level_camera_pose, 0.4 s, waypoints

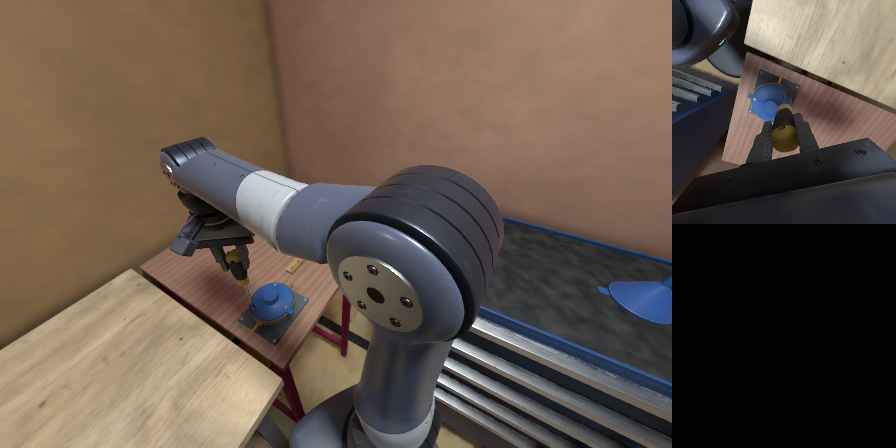R -211 380 328, -1 100 1, -99 0 -15, 31. Base. Camera 612, 0 64 77, 100 0 0
R447595332499600501401500485031 B500500500

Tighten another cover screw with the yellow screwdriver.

R447596332500600501401500483021
